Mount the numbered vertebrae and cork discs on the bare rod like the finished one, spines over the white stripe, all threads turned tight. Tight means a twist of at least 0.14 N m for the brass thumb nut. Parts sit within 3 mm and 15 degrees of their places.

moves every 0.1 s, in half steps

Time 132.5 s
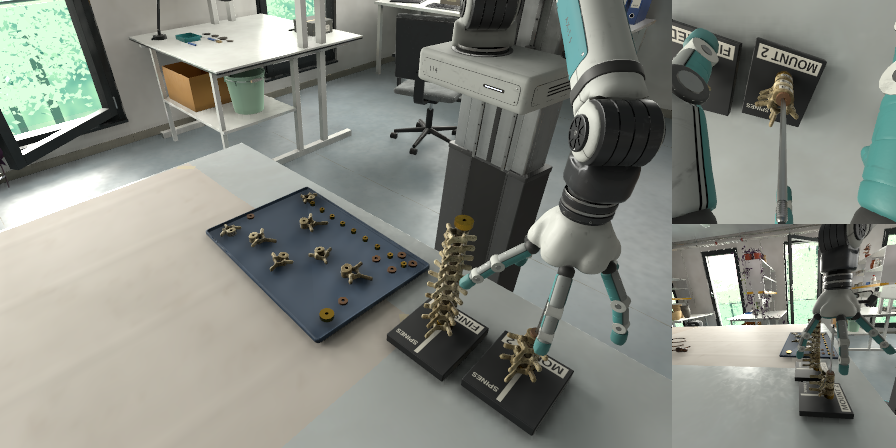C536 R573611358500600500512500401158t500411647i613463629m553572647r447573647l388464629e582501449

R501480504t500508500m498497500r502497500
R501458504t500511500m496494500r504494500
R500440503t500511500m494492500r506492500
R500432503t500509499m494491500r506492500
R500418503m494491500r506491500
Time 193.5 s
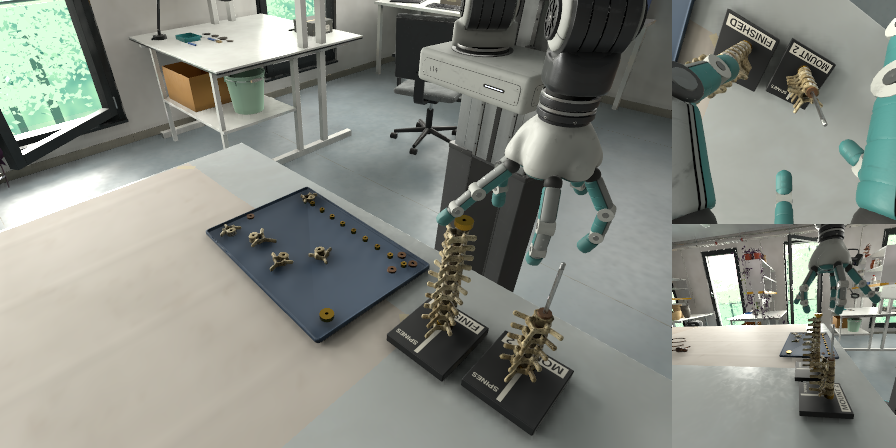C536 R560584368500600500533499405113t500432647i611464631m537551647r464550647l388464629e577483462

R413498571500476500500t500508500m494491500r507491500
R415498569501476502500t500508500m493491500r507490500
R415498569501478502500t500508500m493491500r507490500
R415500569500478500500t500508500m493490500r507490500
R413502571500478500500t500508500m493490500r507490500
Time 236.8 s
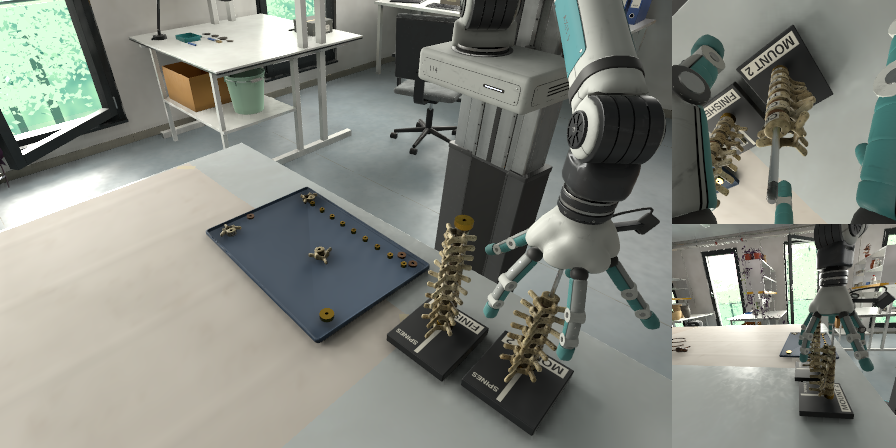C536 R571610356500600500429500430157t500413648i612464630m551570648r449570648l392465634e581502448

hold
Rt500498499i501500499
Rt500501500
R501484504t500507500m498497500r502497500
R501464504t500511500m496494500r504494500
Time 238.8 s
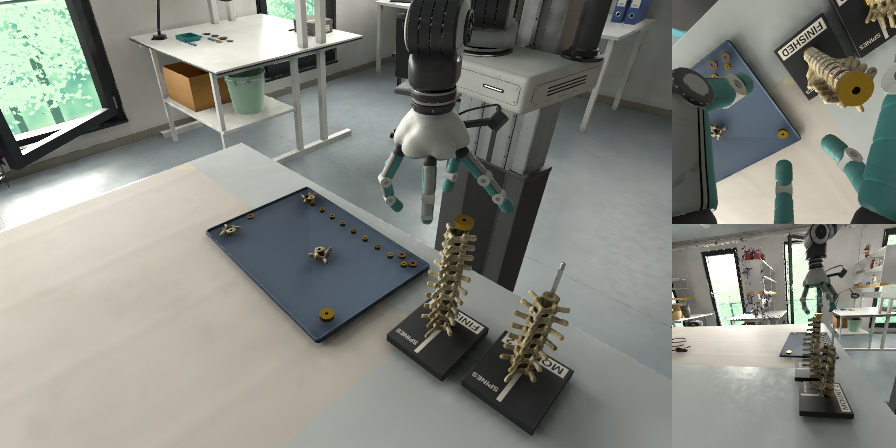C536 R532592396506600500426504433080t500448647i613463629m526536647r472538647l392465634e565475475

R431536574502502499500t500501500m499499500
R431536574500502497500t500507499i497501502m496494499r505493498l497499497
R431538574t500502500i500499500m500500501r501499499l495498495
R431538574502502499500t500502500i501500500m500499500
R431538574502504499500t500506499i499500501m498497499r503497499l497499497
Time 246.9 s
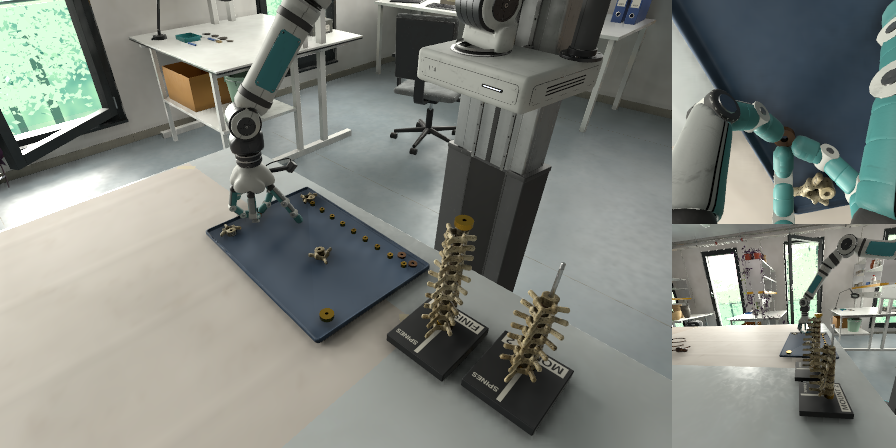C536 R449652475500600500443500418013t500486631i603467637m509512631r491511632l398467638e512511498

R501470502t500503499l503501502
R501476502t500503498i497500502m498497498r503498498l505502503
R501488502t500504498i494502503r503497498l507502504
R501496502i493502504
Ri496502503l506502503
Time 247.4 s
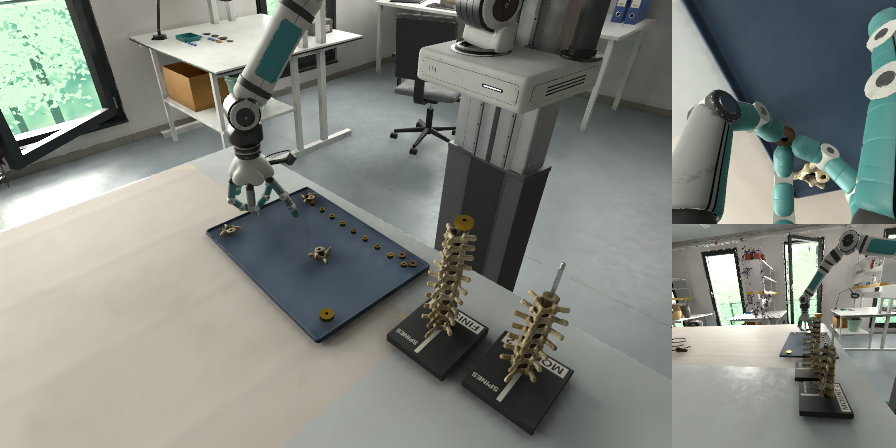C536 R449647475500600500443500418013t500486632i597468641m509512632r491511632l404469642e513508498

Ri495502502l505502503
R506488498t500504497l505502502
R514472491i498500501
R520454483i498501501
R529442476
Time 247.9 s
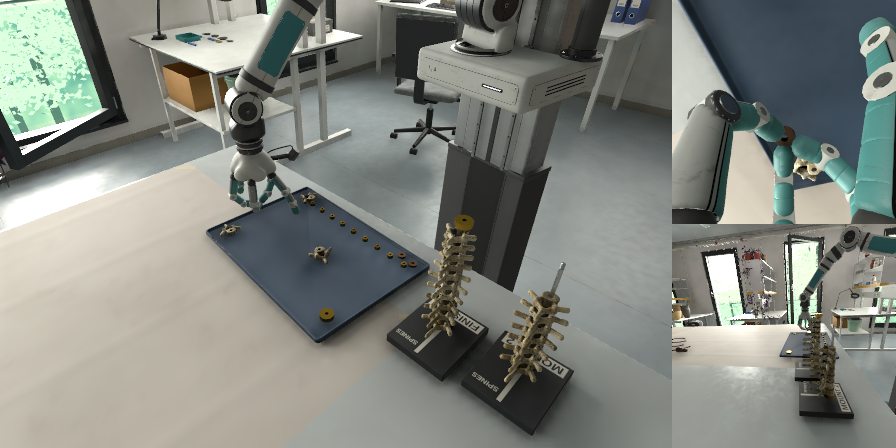C536 R451642473500600500443500418013t500486632i592470644m509512632r492511632l411471645e515503498

R540438464
R554440452
R563446442500498500500
R571452435
R572456434499498498500
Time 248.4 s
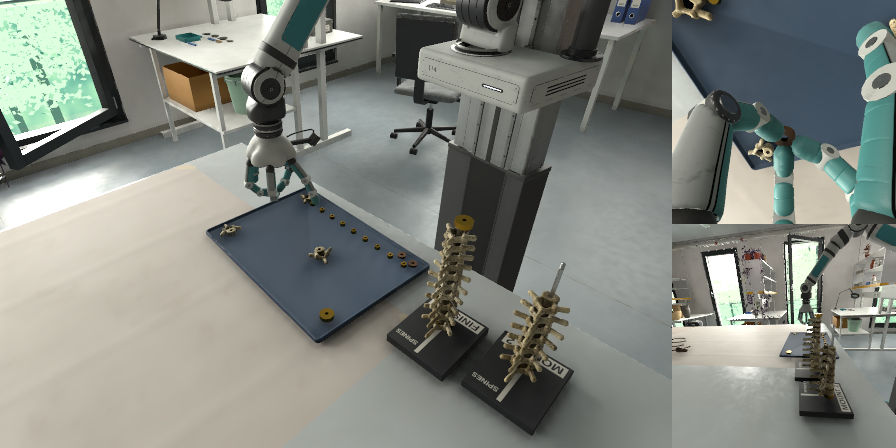C536 R464628460499600500444500417013t500486632i590471645m509512632r492511632l411471645e527489492

R571458435
R571458435
R572456434500498500500
R574456435
R572456437499498498500
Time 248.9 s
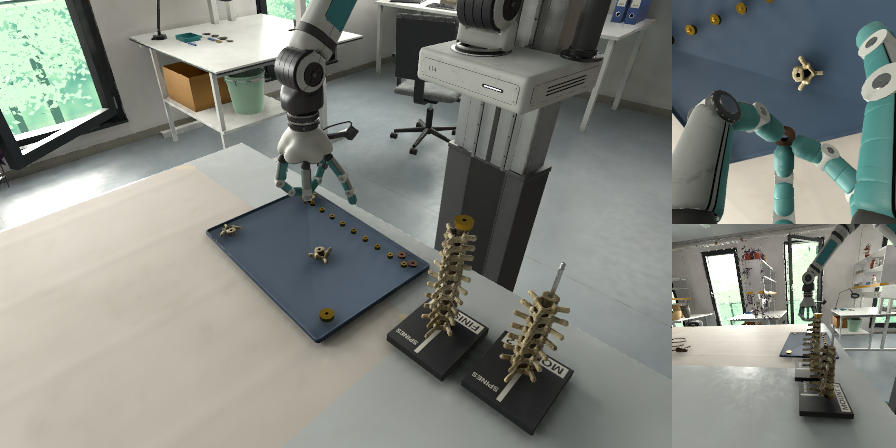C536 R486615440499600500445500416013t500486632i590471645m509512632r492511632l411471645e541480486

R569456436
R569456436500498497500
R571458435
R571456435500498500500
R571456435
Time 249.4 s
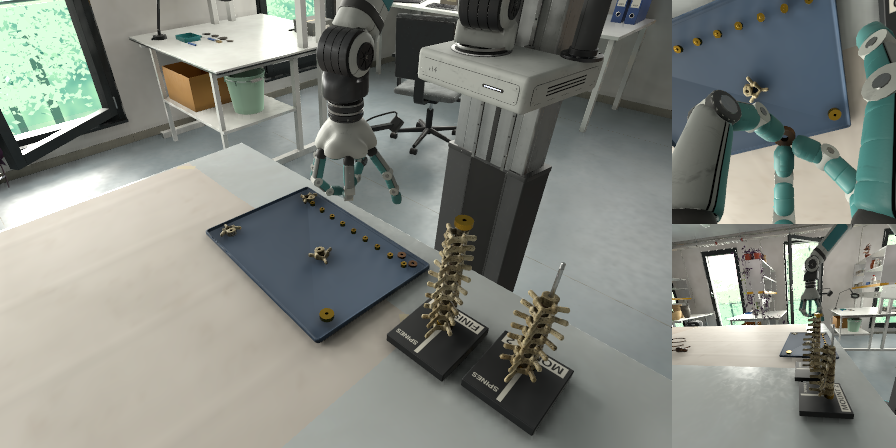C536 R505604422500600501446501416013t500486632i590471645m509512632r492511632l411471645e554475482

R571456435499498498500
R572456437499498498500m498497499r503497497
R572456437
R571456435
R571458435499498498500
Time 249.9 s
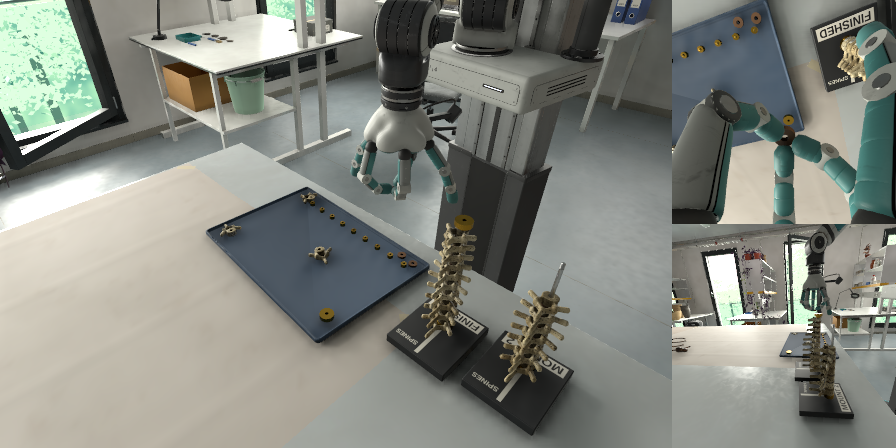C536 R525592403500600500447500415013t500486632i590471645m509512632r492512632l411471645e564473478

R572464434
R574472433500498500500
R575482431500498500500
R578494431499498498500
R578500431
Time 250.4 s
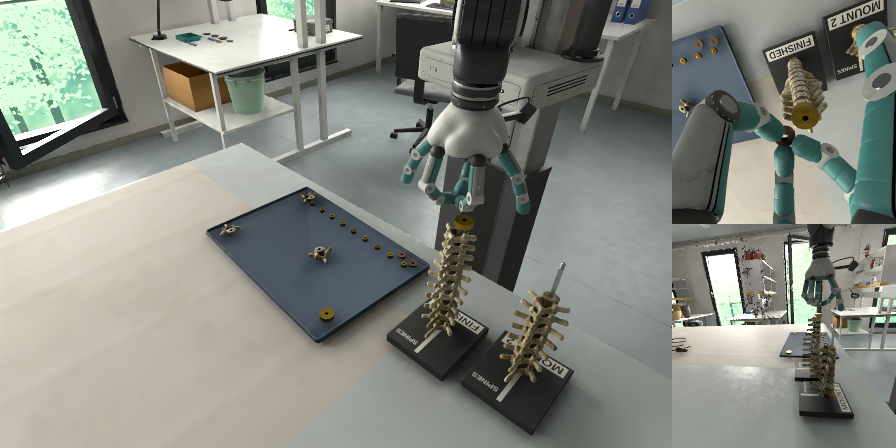C536 R545587383500600501449500414013t500486632i590471645m509512633r492512632l411471645e572476470

R577504430499498498500
R575504431
R572504437498498501500
R564502443
R554502452499498498500
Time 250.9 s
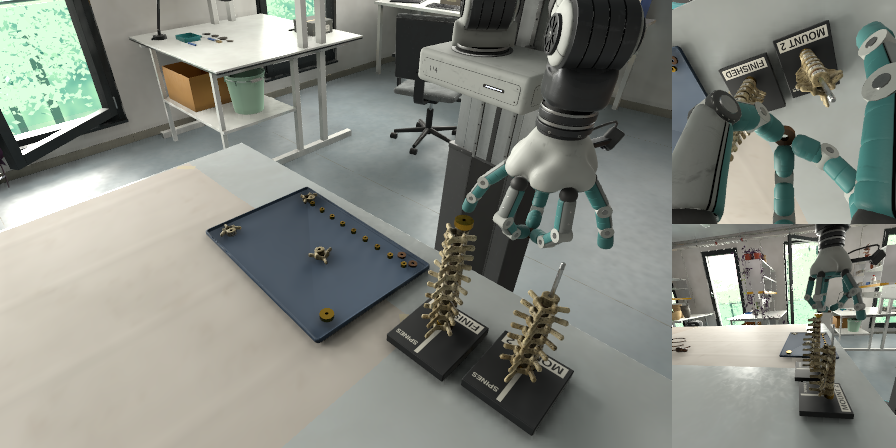C536 R565588365499600501450500413013t500486632i590471645m509512633r492512632l411471645e579487458

R542502462
R532502473
R521500485
hold
R503496503
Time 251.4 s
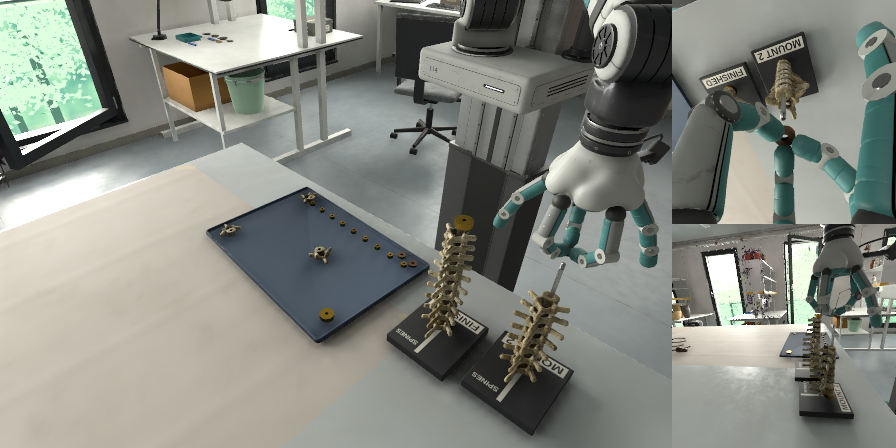C536 R572589357500600500451501413013t500486632i590471645m509512633r492512632l411471645e582492454

hold
hold
hold
R502510506
R505520506498498501500
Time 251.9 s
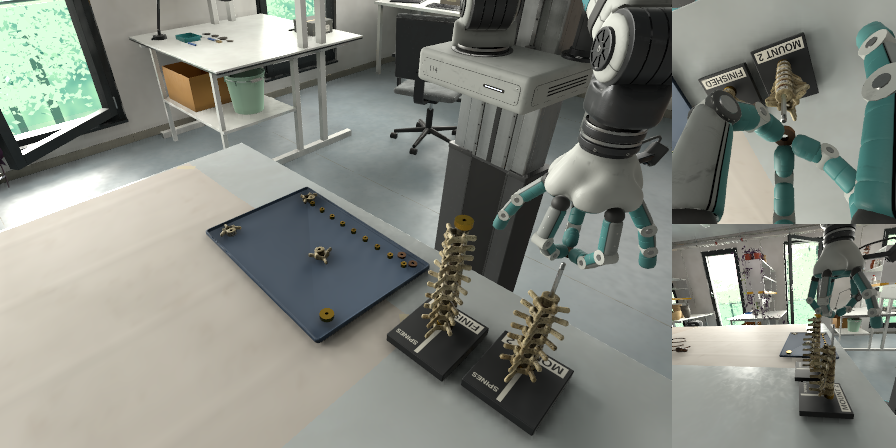C536 R572590358500600500451500413013t500486632i590471645m509512633r492512632l411471645e582492454

R504520505500488500500
R501512504500476500500
R500508503500458500500
R500504503500440500500
R501502504500432500500
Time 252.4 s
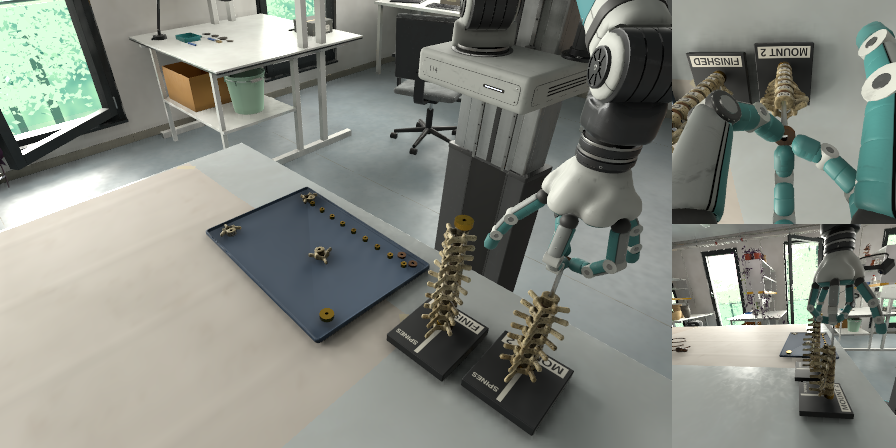C536 R573594358500600501480501402013t500486632i590471645m509512633r492512632l411471645e582494453

R501500504498432501500
R500502503498436501500
R500504503500444500500
R501504504500466500500
R501500504
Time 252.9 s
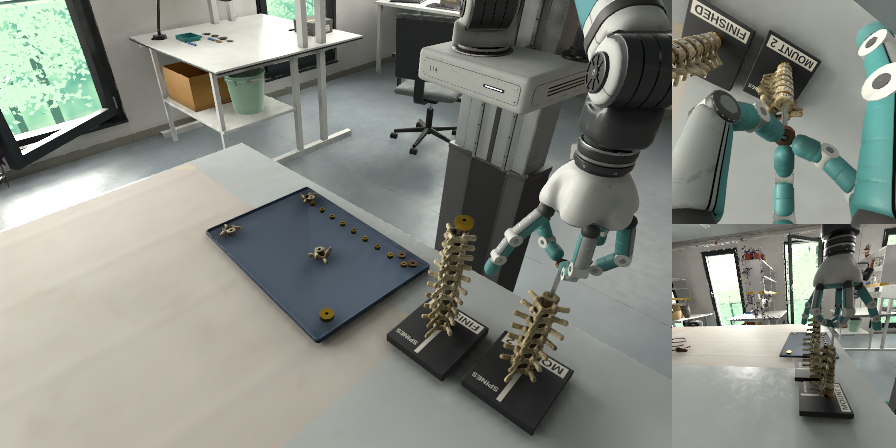C536 R573595358500600500531500405013t500486632i590471645m509512633r492512632l411471645e582494453

hold
Rm498497497
hold
hold
R500514503
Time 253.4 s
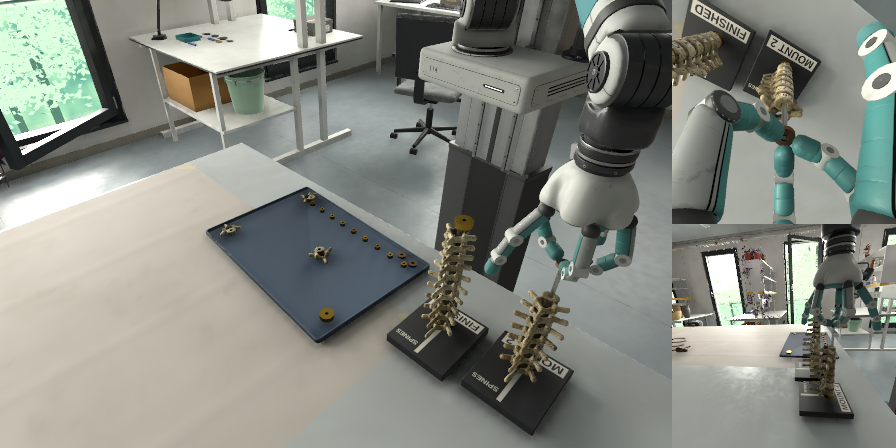C536 R573595358500600500532500405013t500486632i590471645m509512632r492512632l411471645e582494453

R500532503
R501546504
R501548504
R501540504
R501528504t500503498m498497498r502498499
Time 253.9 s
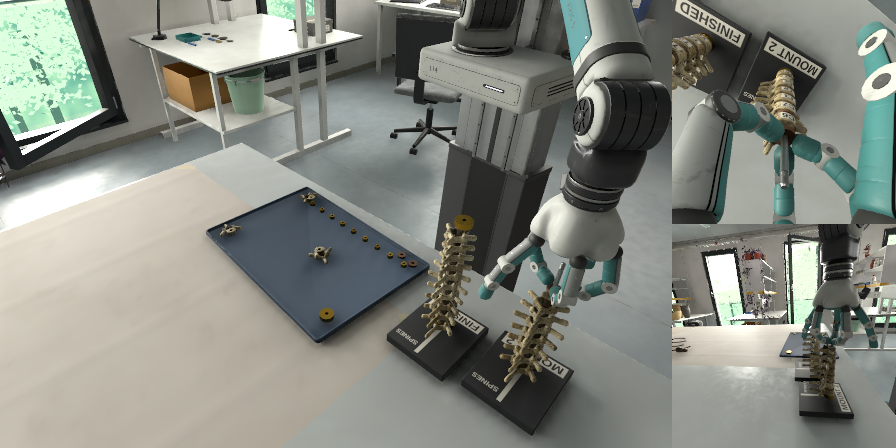C536 R573607358500600500532500405013t500486632i590471645m509512632r492512632l411471645e582499450

R500512503t500501499m499499499r501499499
Rt500499500m500501500r500501500
R501498504m501501500r499501500
Rt500498500
Rt500496500i509497495m502503500r497503500l491497496
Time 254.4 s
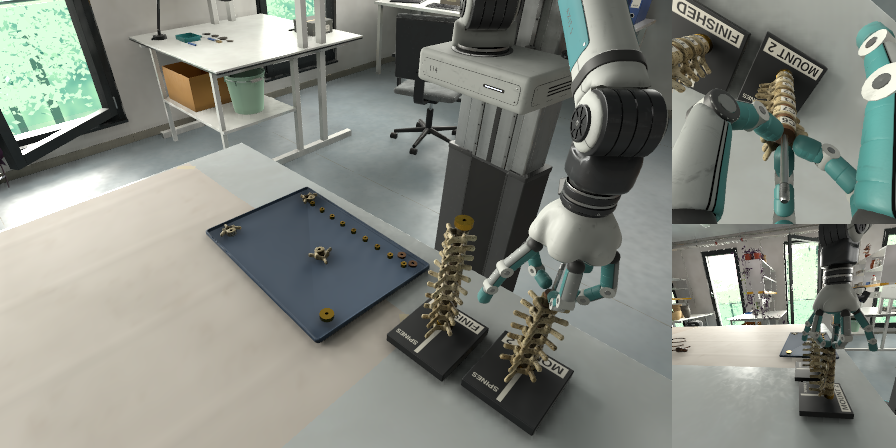C536 R573609358500600500532500405015t500485632i590471645m510513632r491512632l411471645e582500449

Ri513496492l484495491
Ri513496492l486495492
R500494503t500498500i513496491l487496491
R500484503t500496500i510496493m502504500r497504500l490497492
R500474503t500496500i508497494l492497493
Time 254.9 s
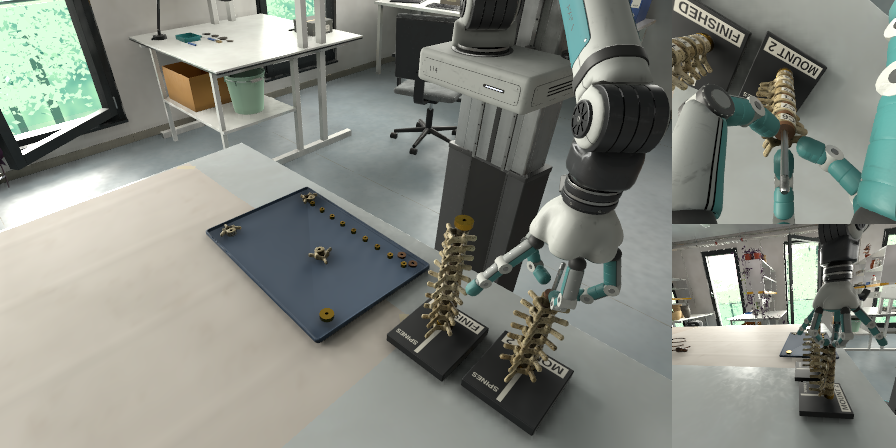C536 R573607358500600500532500405024t500479632i609465633m512516632r488516632l391465633e582499450

R501480504i506498495
R501490504r499502501
hold
Rl499500499
Rt500499501m501500501
Rt500492507m505507507r495506506
Rt500474515m517523516r483523515
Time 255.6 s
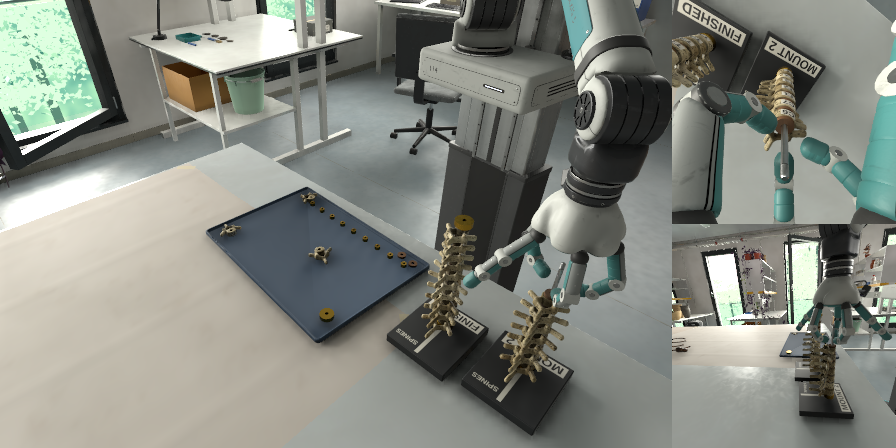C536 R573605358500600500532500405032t500476634i613464629m514519634r486520634l387463629e582498450

Rt500451516m530541516r470541516
Rt500443508m531543509r469543509
Rt500458500m526535499r475535500
Rt500477496
Rr493509497
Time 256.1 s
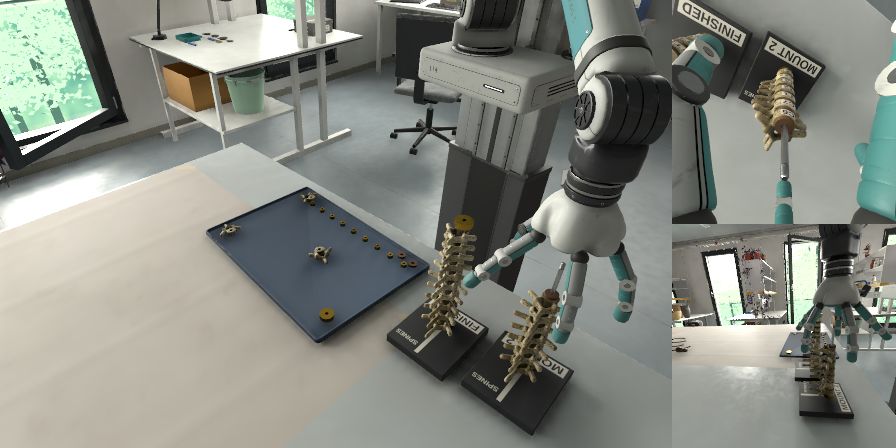C536 R573605358500600500532500405156t500413648i613464629m551569648r450569648l387463629e582498450

hold
hold
hold
R501480502t500507500m498498500r501498500
R501460502t500511500m496495500r504496500
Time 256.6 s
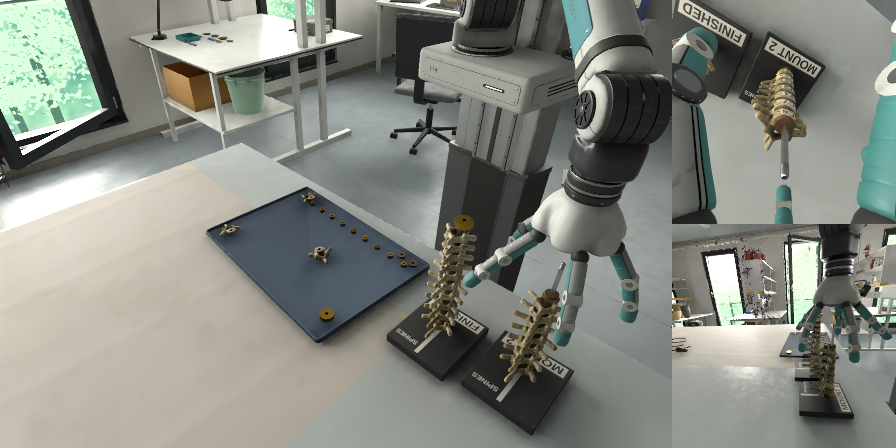C536 R573604358500600500532500405158t500411647i613464629m553572647r447572647l387463629e582498451

R501442504t500512500m495493500r505493500
R500434506t500510500m494492500r506492500
R493424511t500507500m494492500r506491500
R484424519t500505500m493491500r507491500
R463450539t500504500m493491500r507491500
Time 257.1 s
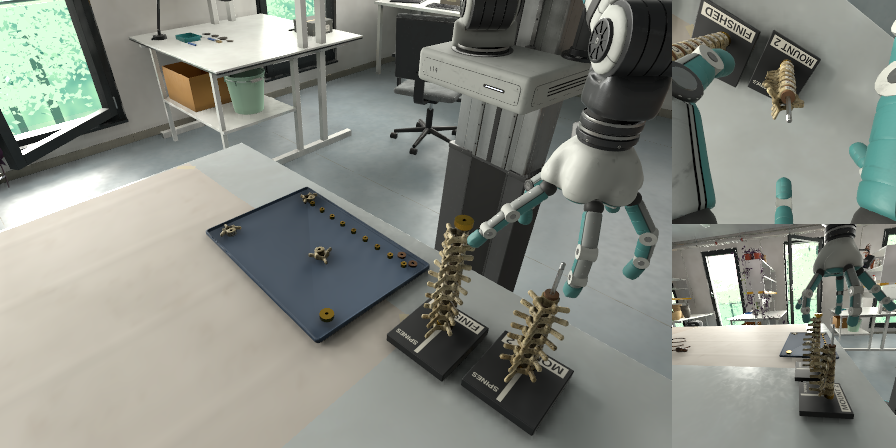C536 R571586359500600500531500405132t500427647i613464629m544560647r456560647l387463629e582489456

R440482559502498499500t500504500m493491500r507491500
R429498568t500506500m493491500r507491500
R430498569500498500500t500507500m493490500r507491500
R433498570t500508500m493490500r507491500
R432498568500498500500t500508500m493490500r507490500
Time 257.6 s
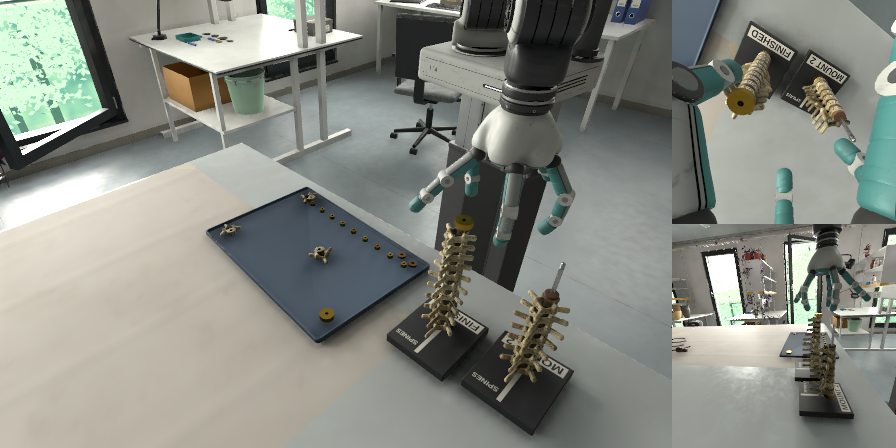C536 R553584376500600500533500406104t500436647i613464629m534546647r466547647l387463629e575478467

R429498568t500508500m493490500r507490500
R430498569501498502500t500508500m493490500r507490500
R430498569t500508500m493490500r507490500
R432500568t500509500m493490500r507490500
R433510567500498500500t500510500m497496500r503495500
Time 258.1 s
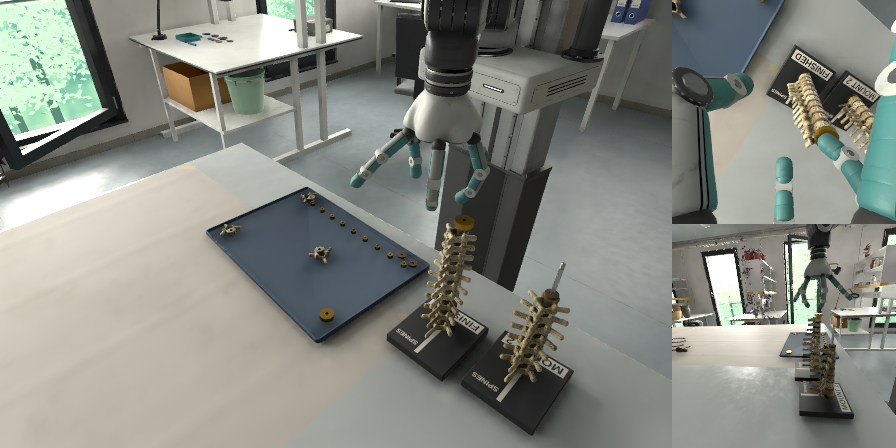C536 R534584394500600500534500406073t500448647i613464629m524533647r476533647l387463629e568472477

R436522564t500511500m497496500r503495500
R441542557t500512500
R447556552t500503500r501498500
R450564550501498502500t500506498i499500501m496494498r505494498l502501502
R450566550t500502500i500500499m500499500r501500500l499500500
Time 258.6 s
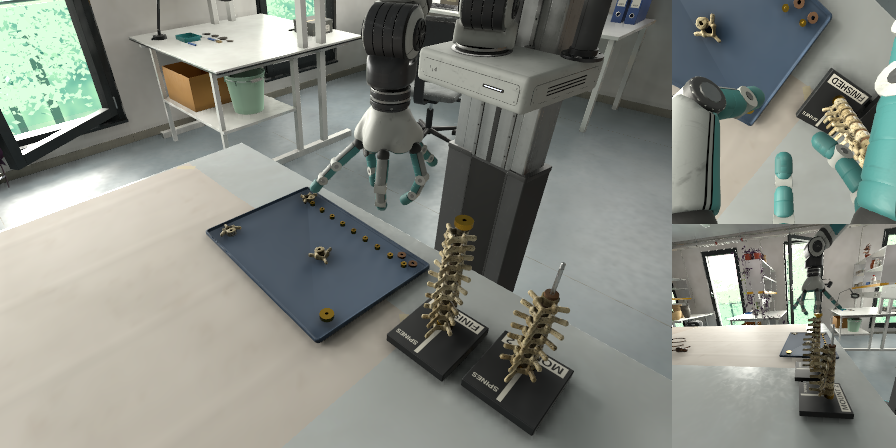C536 R518597409500600500536500407057t500460647i613464629m520528647r479528647l387464629e560473479

R452566548t500501500m500499500r501500500
R453566550t500506499i499500501m498497499r502497499l502500502
R452566548500498500500t500503500i504499496m501502500r499501500l501500500
R452566548i504499496
R452566548i503499497l499500499
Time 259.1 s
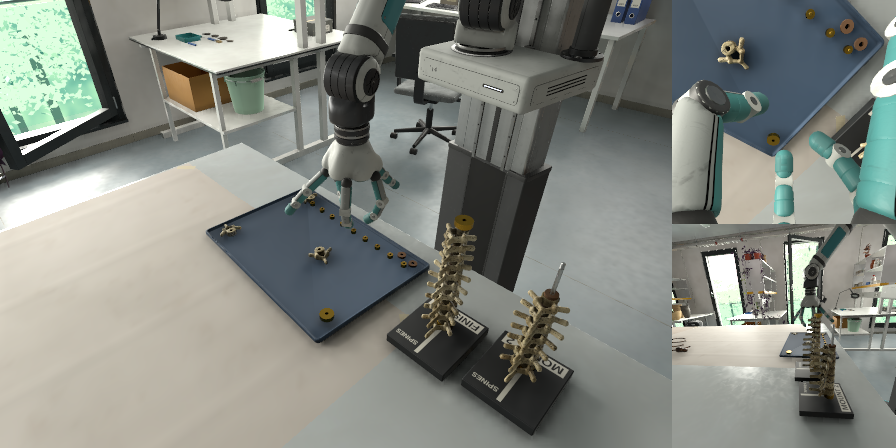C536 R504616421501600500537500407051t500465646i611464631m520527646r481527646l389464630e549481477

R453564547i503499497
R456560545498498501500
R460556542
R466548537i502499498
R472538529
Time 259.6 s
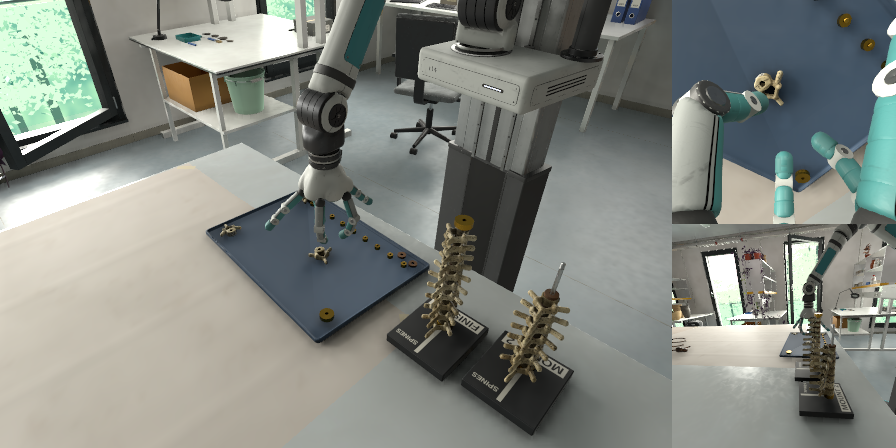C536 R493632432501600500538500407054t500465646i612464630m521528646r480528646l387464629e538490477

R478528524
R484520519i500500499
R492510512
hold
Ri503499497
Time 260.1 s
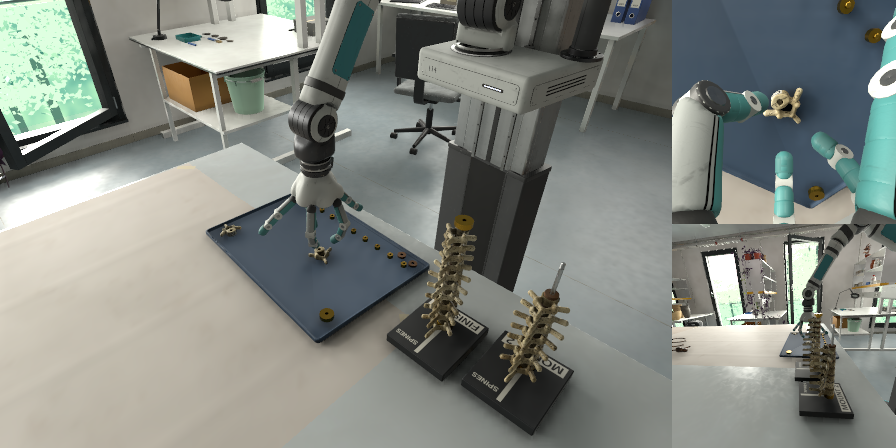C536 R489637436500600500538500407054t500465646i609464632m521528646r480528646l387464629e535493477

Ri504499496
R501502502t500501500i504499497m499499500r500499500
R500518503
R500536503t500505499i502499498m498497499r502497499l501500501
R500544503t500501500m500500501r501500500l500499500
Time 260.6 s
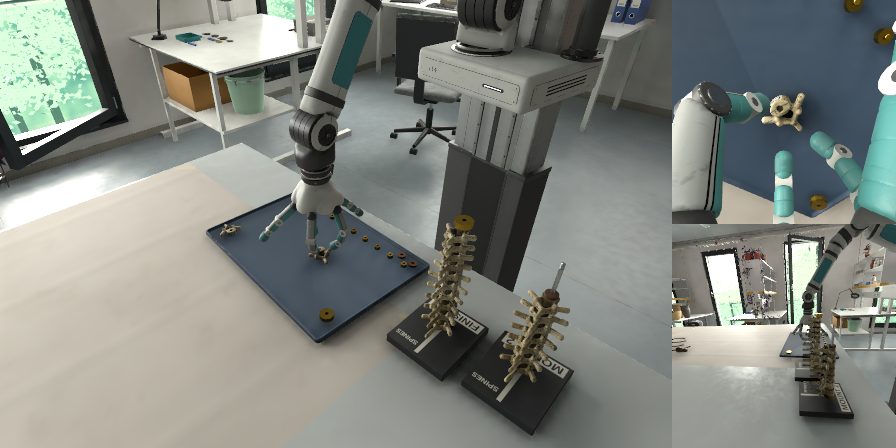C536 R489643436500600500538500407050t500468646i612464630m520527646r481527646l388464629e533496476

R503542503m500500501r500501500l500499500
R503532503t500506498i498500501m497495498r503495498l502501502
R503522503t500500501i500500499m499499500r500500501l500501500
R500510503t500501500i500500499m498498499r501499500
R500502503t500505498i498501502m496495498r503496499l502501502
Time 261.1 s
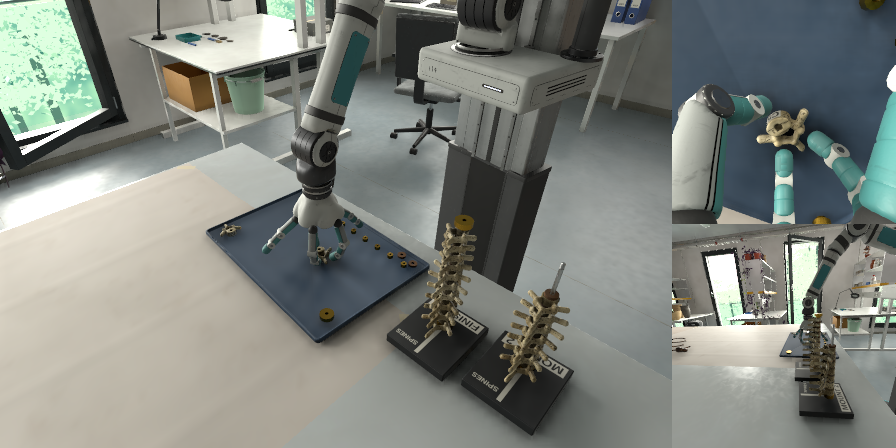C536 R489650436500600500538500407046t500469646i611464630m518525646r482525646l388464630e531502474

Rt500501500i501500499m500500501r500499500l499499499
Rt500500501r500500501
Rt500500502m500500502r501499501
Rt500503501m498497501r503496501l499500499
Rt500504500i501500500m497496500r503496500
Rt500505500m497495500r503496500
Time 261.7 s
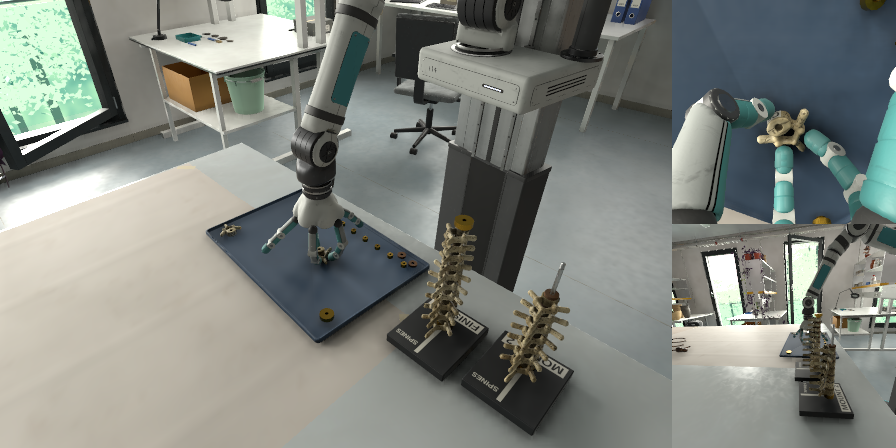C536 R489650436500600500538500407037t500474647i612463629m516522647r485521647l387463629e531502474

Rt500505500m497495500r503496500
Rt500501499m499498499r501499499
Rt500507497i497501503m495494497r504494497l503501503
Rt500512494i495502505m493490494r507490495l506502505
Rt500514493i494502505m492489494r508489494
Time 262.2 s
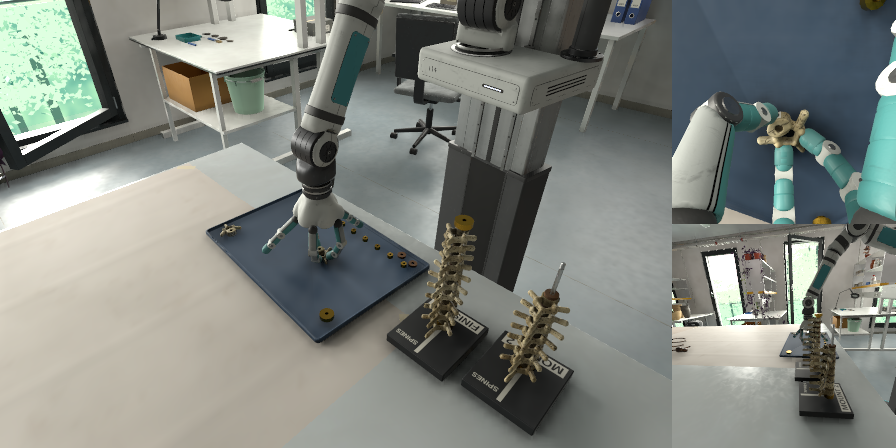C536 R489650436500600500538500407029t500478646i611464631m513518646r487518646l389464631e531502474

Rt500514493i493502506m492489493l506502505
Rt500513493i493502505m493490494l506502505
Rt500512494i494502505r507491495l506502505
Rt500511494i494502505m494491495l506502504
R501494502i494502504r506492495l506502504
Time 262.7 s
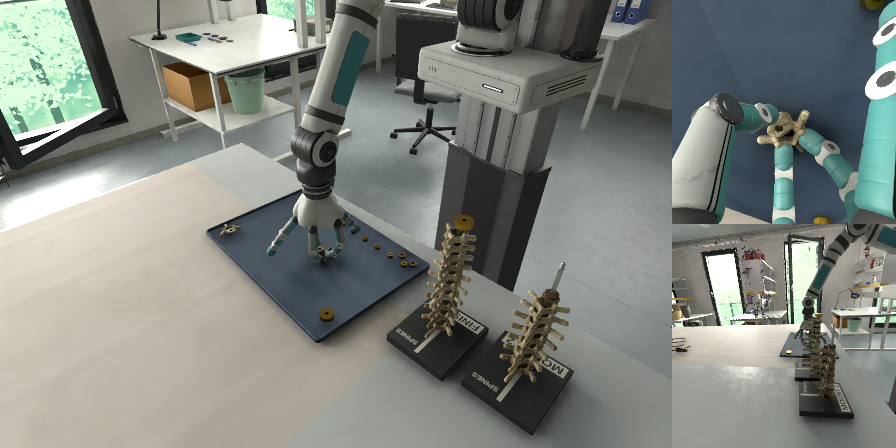C536 R489650436500600500538500407028t500478645i602467638m513518646r487518646l398467638e531502474

R501486502i497501502l507502504
R507470496t500511495i498500501l507502504
R515456490i498501501l506502504
R521442482l505502503
R529432476i497501502l504501502
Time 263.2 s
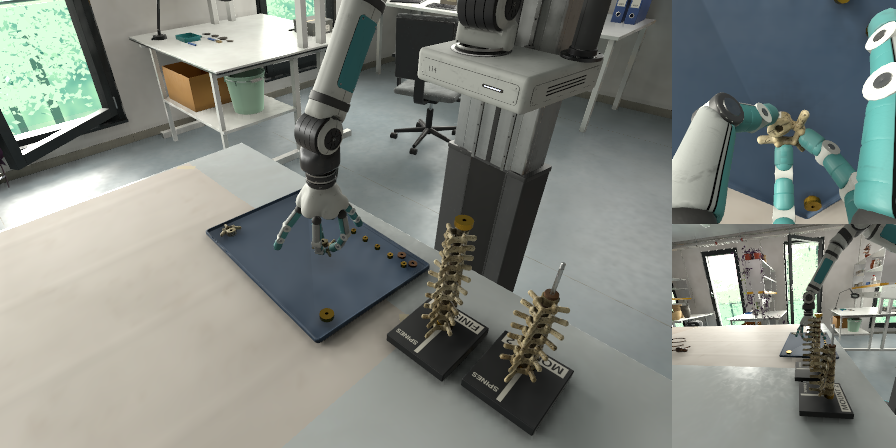C536 R492641433500600500538500407028t500478646i597469642m513518646r487518646l407470644e535495475

R540426466500506500500i497501502l501500500
R546422456500510500500l501500500
R554424449500512500500i499500500l502501500
R557426447500514500500l502501501
R557426447502516499500t500510495
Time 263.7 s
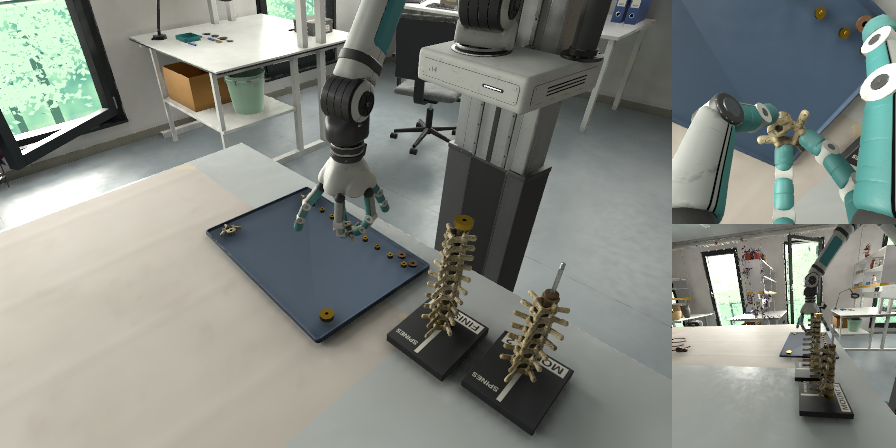C536 R503623422499600500531500405028t500478646i594470643m513518646r487518646l410471645e548483475

R557426447500516497500i498501501
R559428445499516498500i497501502
R559428445500516500500
R557426447500516500500
R557426447499516498500
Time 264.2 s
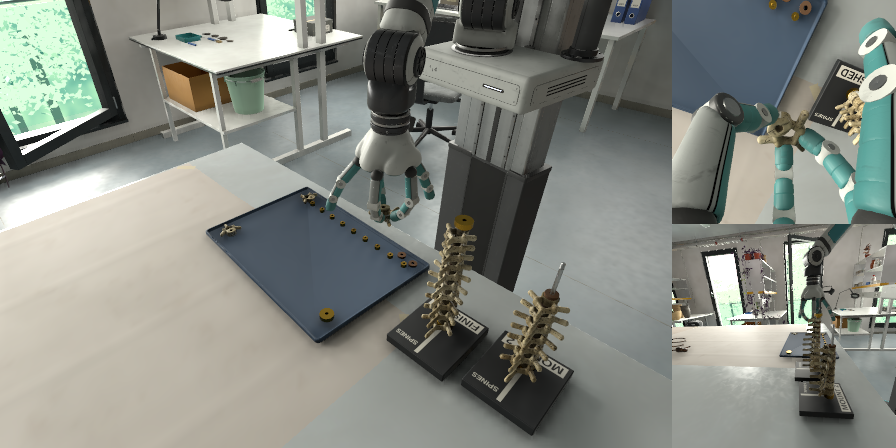C536 R519603406499600501515501401028t500478646i592470645m513518646r487517646l411471645e561476475

R559428445499516498500i500500499
R561432446500516500500
R565440440500518500500
R569454436499518498500i498500501m495492496
R574474433499518498500
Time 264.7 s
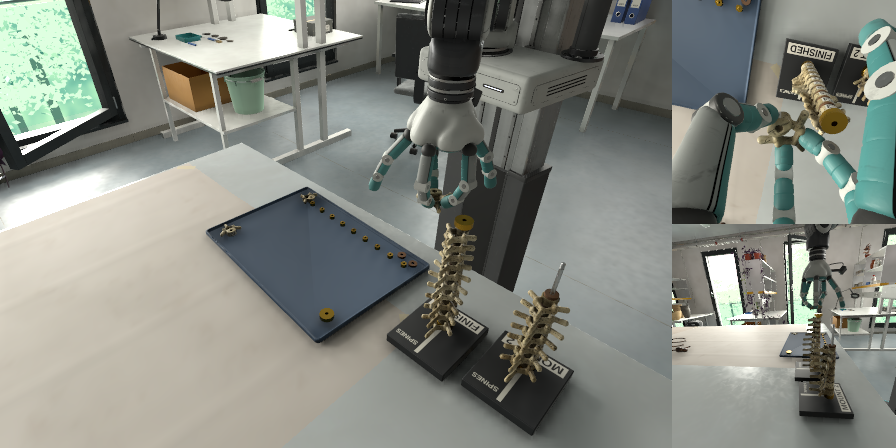C536 R536586390499600500499500400028t500478646i591471644m513518646r487517646l411471645e570475473

R576490428500518500500
R577500427500518500500
R576504428499518498500
R574504433499518498500
R569504436497518500500
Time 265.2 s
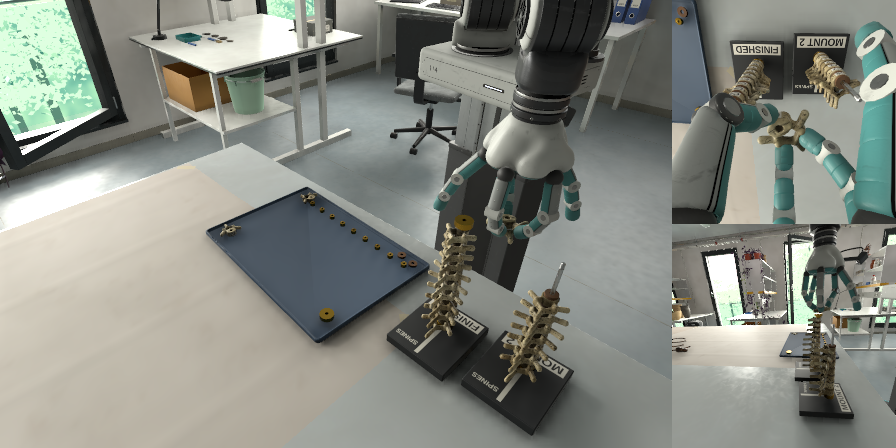C536 R558585368500600501480501402028t500478646i589471645m514518646r487518646l411471645e577484461

R561502446497516500500
R552502456499512498500
R538500468500508500500
R526500478500506500500
R514498488497504500500
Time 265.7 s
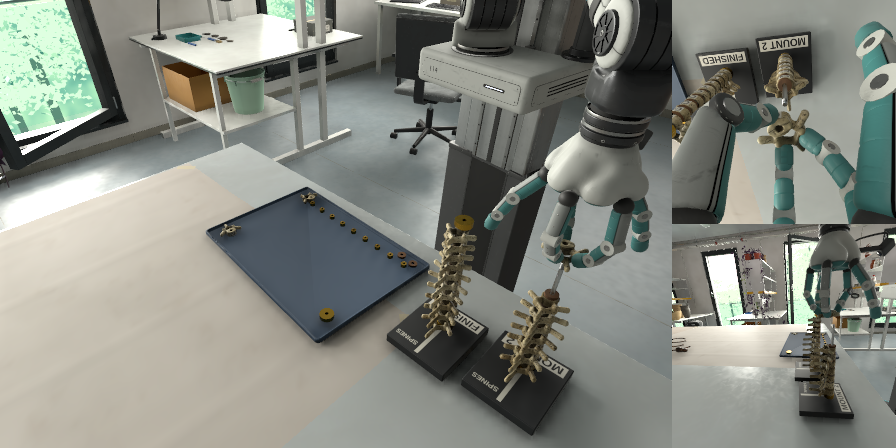C536 R571586356500600501470501405028t500478646i589471645m514518646r487518646l411471645e581494453

hold
hold
hold
hold
hold
R504510507
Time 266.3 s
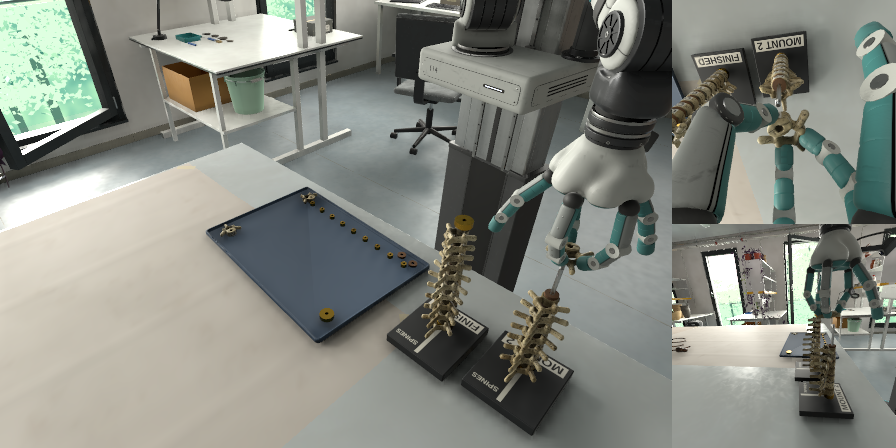C536 R571586355500600500469500405028t500478646i589471645m514518646r487518646l411471645e582494453

R505522509500502500500
R504520507500508500500
R500512506500514500500
R500506506500524500500
R500504506500532500500
